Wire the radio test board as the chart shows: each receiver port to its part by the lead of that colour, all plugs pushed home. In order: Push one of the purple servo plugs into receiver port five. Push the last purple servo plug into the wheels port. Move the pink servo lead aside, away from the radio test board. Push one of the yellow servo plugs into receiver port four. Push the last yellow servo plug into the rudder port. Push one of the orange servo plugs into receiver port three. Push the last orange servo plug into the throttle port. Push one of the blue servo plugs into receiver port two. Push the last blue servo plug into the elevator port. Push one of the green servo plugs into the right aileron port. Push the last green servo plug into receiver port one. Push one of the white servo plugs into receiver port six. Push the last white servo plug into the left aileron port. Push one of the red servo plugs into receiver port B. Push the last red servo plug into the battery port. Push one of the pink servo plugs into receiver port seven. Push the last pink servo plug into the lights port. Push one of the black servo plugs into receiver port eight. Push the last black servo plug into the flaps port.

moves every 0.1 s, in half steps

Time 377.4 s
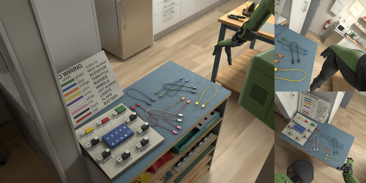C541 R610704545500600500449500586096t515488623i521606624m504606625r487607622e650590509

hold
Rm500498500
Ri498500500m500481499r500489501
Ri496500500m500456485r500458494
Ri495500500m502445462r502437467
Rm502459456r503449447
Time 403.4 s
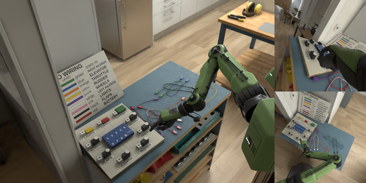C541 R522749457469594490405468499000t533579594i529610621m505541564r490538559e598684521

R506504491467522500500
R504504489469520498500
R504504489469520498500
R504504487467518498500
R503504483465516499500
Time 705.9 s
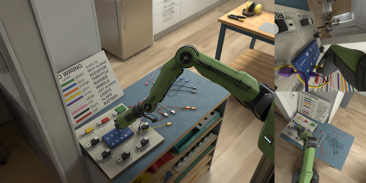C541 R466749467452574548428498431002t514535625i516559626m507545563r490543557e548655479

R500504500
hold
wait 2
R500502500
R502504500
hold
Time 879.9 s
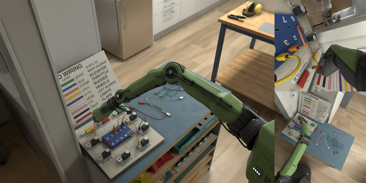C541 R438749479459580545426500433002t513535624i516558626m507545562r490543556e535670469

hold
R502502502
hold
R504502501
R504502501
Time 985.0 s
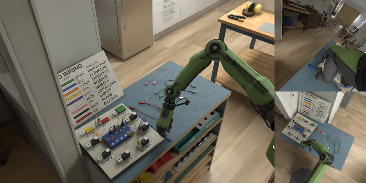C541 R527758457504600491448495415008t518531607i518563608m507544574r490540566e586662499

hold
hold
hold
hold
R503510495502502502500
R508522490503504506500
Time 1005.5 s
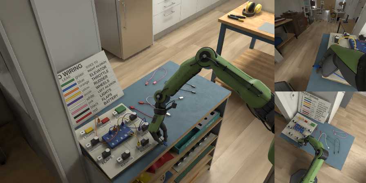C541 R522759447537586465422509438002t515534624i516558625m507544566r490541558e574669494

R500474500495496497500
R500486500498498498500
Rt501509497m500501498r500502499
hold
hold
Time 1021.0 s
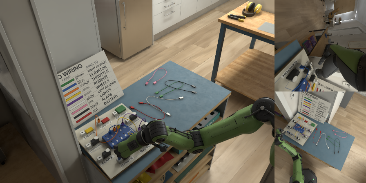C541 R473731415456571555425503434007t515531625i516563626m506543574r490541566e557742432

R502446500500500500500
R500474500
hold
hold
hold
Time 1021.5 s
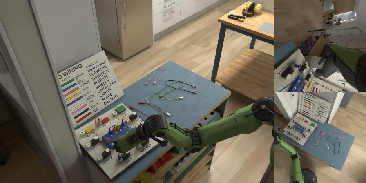C541 R473722415456571555425503434007t515531625i516563626m506543574r490541566e554738430

hold
hold
R498500500
hold
R498498500
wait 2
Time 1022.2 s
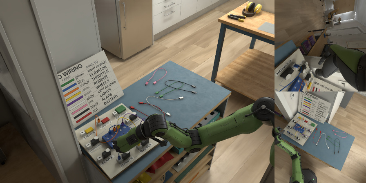C541 R473722415456571555424503435007t515531625i516563626m506543574r490541566e554738430

B499500498
B493500489
B483500473
R505498505 B471501456
R508496509500500502500 B462502441
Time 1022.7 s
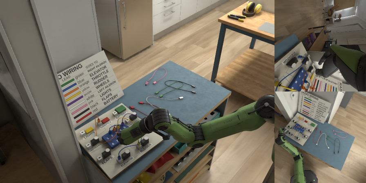C541 R480722430460571558420504440007t515531625i516563626m506543574r490541566e562738440

B456503432
B455503430
B457503435
B463502444
B471501457
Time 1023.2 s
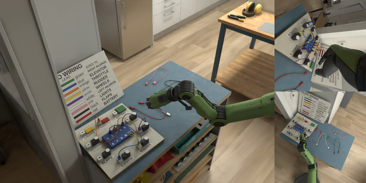C541 R514722479474570566408503460007t515531625i516563626m506543574r490541566e595738469

B482501474
R495502497
R493502495
hold
hold
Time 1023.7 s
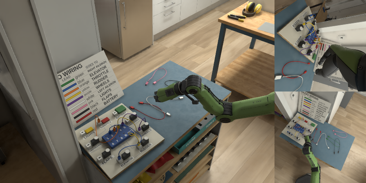C541 R521722487477571567407503464007t515531625i516563626m506543574r490541566e602738473

R504498501500500500500
hold
hold
hold
Rt500497501i499505501
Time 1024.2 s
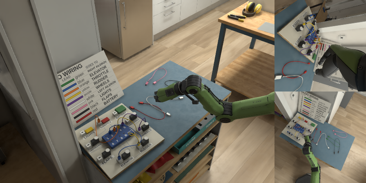C541 R521722487477571567407503464007t515531625i516563626m506543574r490541566e602738473

Rt499485502i498517502
Rt500471501i499531500
Rt500465498i500535497
Rt501471496i501526496
Rt500483497
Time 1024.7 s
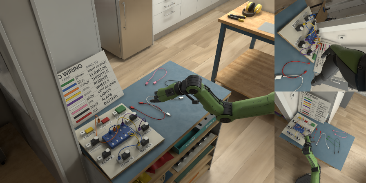C541 R521722487477571567407503464056t515499625i514598626m506543574r490541566e602738473

hold
hold
hold
hold
R500492500e500492500
R500476500e500478500
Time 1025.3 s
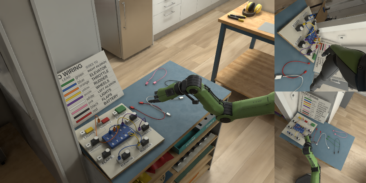C541 R521722487477571567407503464072t515488623i515606624m506543574r490541566e602738473

R500460500e498462500
R502448500e496454499
R502450500e496454499
R500456500e500458500
R500462500e502460500
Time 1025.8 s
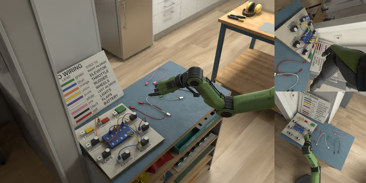C541 R521711487477571567407503464072t515488623i515606624m506543574r490541566e601727473

R500468500e504464501
Re506478501
hold
hold
hold
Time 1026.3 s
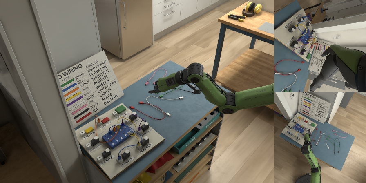C541 R521706487477571567407503464072t515488623i515606624m506543574r490541566e602722473

R500496498
R500498500t500503501i500497501
R501514518498508502500t500511502i500489502
R503534538494516503500t500511501i500484501
R506546550489524504500t500512500i500486496
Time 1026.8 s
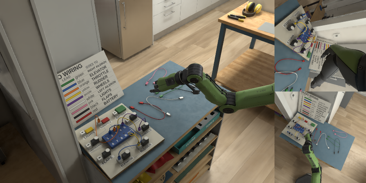C541 R521708489478571567406502467061t515495625i515598625m506543574r490541566e604723476

R506546550485528505500t500509496i500489490
R507542547483530505500t500510491i501488483
R506538544481530506500t501512483i501489487
R506538542481530506500t501509486i501490493
R506536542481530506500t501511490i501491498
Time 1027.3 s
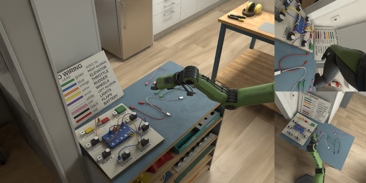C541 R524720502492581558400494495030t516514610i516575608m506543574r490541566e609724483

R506536540481530508500t501510497i502488500
R506534540481530508500t501510499i501495500
R505534538481530508500t501509500i501495500
R505532538483530507500
R505534538483530507500t499500500i500497499
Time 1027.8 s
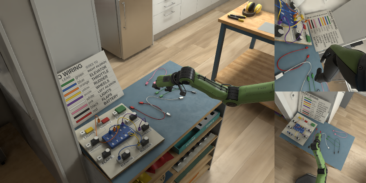C541 R525730512501589545403489523010t518528607i518564608m506543574r490541566e612724488

R505534538483530509500t500500498i501493497m500500498r500500498
R505534538483532509500t500502500i499500500m500501500r500499500
R507534537483532509500t501504499i501496499m500500499r500500499
R507534537483530509500t500501501i499503502m500500501r500500501
R505534538485530509500t500501500
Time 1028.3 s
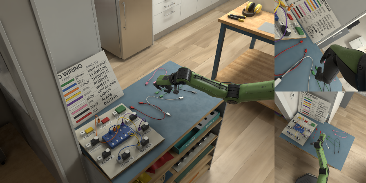C541 R527739521504595530415487550006t518531606i518560607m506544573r490540565e614723492

R506534540486530511500i499503501
R506534540486532511500
R508536539486532511500
R508536541486532511500t500499500
R506540544488530511500
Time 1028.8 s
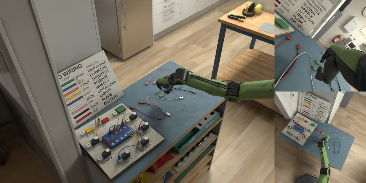C541 R528749530501599517433488574007t517531606i518563608m506543574r490540566e615722494

R507542546490528510500
R506540542492522510500
R507532535495514507500
R504518522499508504500
R504506509
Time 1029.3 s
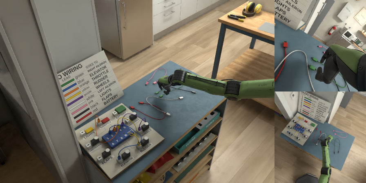C541 R529757540497599510448490585008t517530606i518563608m506543574r490540566e616721496

hold
hold
R495512497498498500500
R491524494
R488530490496498501500
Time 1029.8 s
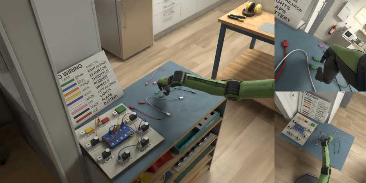C541 R529760539496599509448490585008t517530606i518563608m506543574r490540566e615721495

R488528492496498501500
R493526495
R498522498
R500518500500498502500
R500514500
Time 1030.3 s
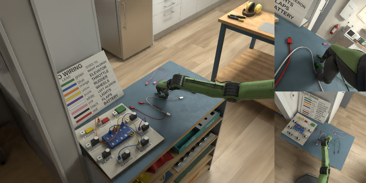C541 R527766538495600507446491584008t517530606i518563608m506543574r490540566e614722493

R500508500500500500500
hold
hold
Rt500504500i500496500
Rt500505500i500495500
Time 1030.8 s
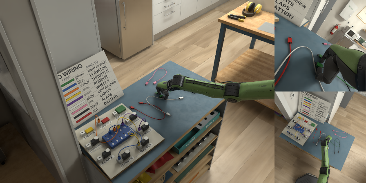C541 R527767539495600507446491584008t517531606i518563608m506543574r490540566e614722493

hold
Ri501495500
Rt500498499i500499499
Rt501501498i501497498m500500498r500500498
Rt501503498i501496498m500500497r500500497
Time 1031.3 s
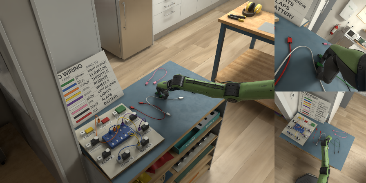C541 R527767539495600507446491584003t517533606i518558608m506543574r490540566e614722493

R500496498m500500497
R500488498m500500497r500500497
R500478500t500504499i500496499m500500497r500500497
R500468500502502500500i500496498m500500497
R500462500m500500497r500500497
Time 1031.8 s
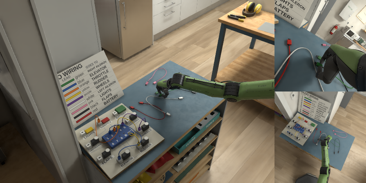C541 R527764538496600508447491584002t518534606i518558608m506544569r490541561e614722494

R500462500
R500476500i501495498m500500497r500501497
R500490500500500500500
hold
Rt500505498m500501498r499501499
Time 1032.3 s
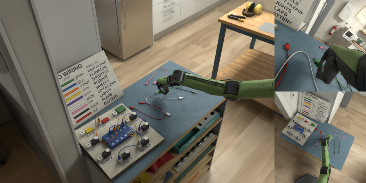C541 R527758539496600509447490584002t518534607i519557608m507544565r490541557e614720494

R500500498500500502500
R497496496505500515500
R495492497507500527500
R497490496507500535500
R495486495503500538500
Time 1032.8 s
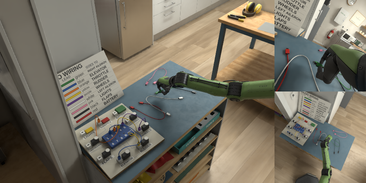C541 R526757538483598512449481584003t517534607i519557608m507545563r489542557e621724497

R494486491501498538500
R492486491497496537500
R492486491495496536500
R495482493493494536500
R495478495491494536500
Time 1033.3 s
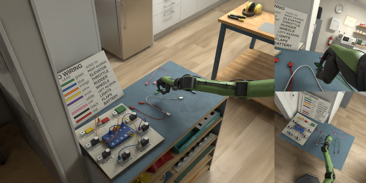C541 R523752536449586509457465583003t517534607i519557608m507545563r489542557e632727503

R497476496488494535500
R500472500486494533500
R503470504484494532500
R505464507480494532500
R508460509477496531500
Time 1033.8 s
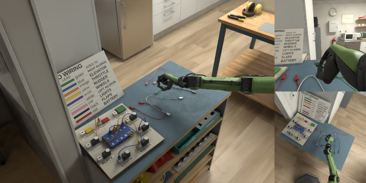C541 R522744536426567496463464586003t517534607i519557608m507545563r489542557e641724510

R511454512477498527500
R513448516474500525500
R518444521474506521500
R521440522475510517500
R524436528476518515500
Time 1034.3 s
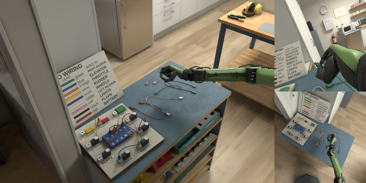C541 R525731540414549486471475592003t517534607i519557608m507545563r489542557e648713520

R524436530478524512500
R527440532482530512500
R527444532486532511500
R528450531488534511500
R528452531490534510500
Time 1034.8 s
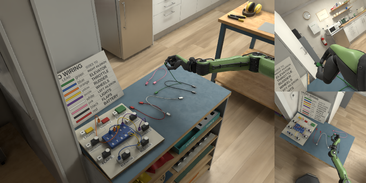C541 R531715548407538500496489599003t517534607i519557608m507545563r489542557e650699526

R531454533494536509500
R531454535494536509500
R534450536496536511500
R534444538496534513500
R534432538496534513500
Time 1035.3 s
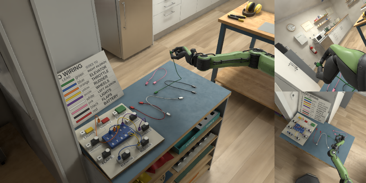C541 R540701559409528530530496595003t517534607i519557608m507545563r489542557e649695527

R534424538497534515500
R529414535499528515500
R522406530501520516500
R517400523501512518500
R514396518505506517500
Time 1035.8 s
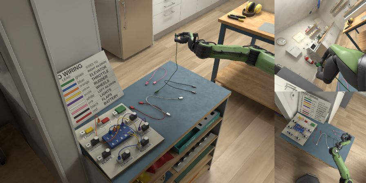C541 R547679568414517549550504587003t517534607i519557608m507545563r489542557e645690527

R508396511507500517500
R505398505509496517500
R503402504511492516500
R502414502511490514500
R502446500508494509500
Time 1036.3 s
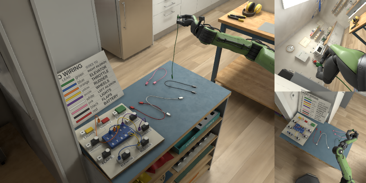C541 R548653570411501546546503589003t517534607i519557608m507545563r489542557e644684528

hold
R500496498
hold
hold
hold
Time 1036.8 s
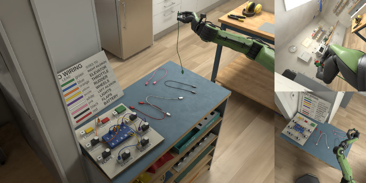C541 R548650570411499545545503589003t517534607i519557608m507545563r489542557e645683528

hold
Rt502505498
R500500498
hold
hold
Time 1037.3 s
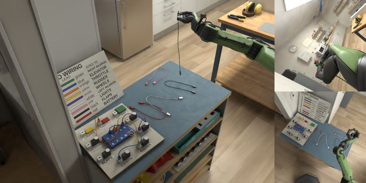C541 R548650570411499545545503589003t518534607i519557608m507545563r489542557e645683528

hold
hold
hold
hold
hold
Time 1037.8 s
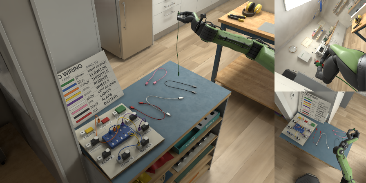C541 R548650570411499545545503589003t519534607i519557608m507545563r489542557e645683528

hold
hold
hold
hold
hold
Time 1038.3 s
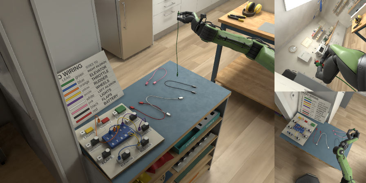C541 R548650570411499545545503589003t519534607i519557608m507545563r489542557e645683528

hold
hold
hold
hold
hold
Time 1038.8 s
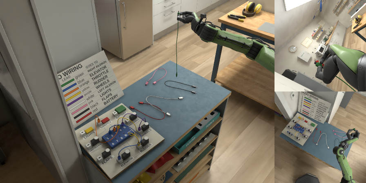C541 R548650570411499545545503589003t519534607i519557608m507545563r489542557e645683528

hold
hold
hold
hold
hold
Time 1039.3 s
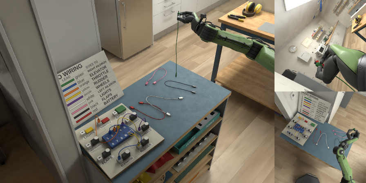C541 R548650570411499545545503589003t519534607i519557608m507545563r489542557e645683528

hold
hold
Rt500505497i501496498
hold
hold
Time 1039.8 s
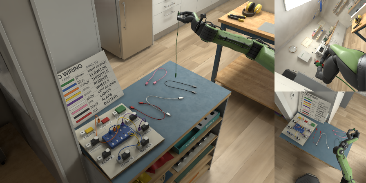C541 R548650570411499545545503589002t518534607i519557608m507545563r489542557e645683528

hold
hold
hold
hold
hold
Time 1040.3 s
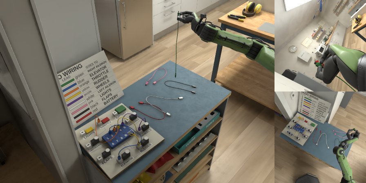C541 R548650570411499545545503589002t518534606i519557608m507545563r489542557e645683528

R493500497500496500500
R487500494500494500500
R480500490500490502500
R473500487502486502500
R466500484502482502500
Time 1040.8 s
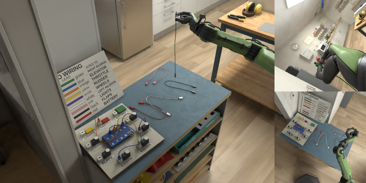C541 R545650568408499540540503592002t518534606i519557608m507545563r489542557e643685528

R459500479502480502500
R453500477503478504500
R446500474503476504500
R437502469503476504500
R430502467503476504500
